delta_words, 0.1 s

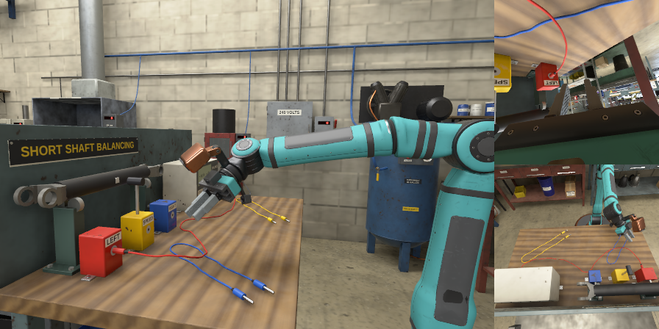R -129 204 710, -60 61 -51, 65 1 -76, 29. Base. Camera 351, 0 11 99, 100 -2 0

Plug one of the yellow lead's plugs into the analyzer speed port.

R right 34 up 4 away 10 ccw 13 tipright 1 B500500500
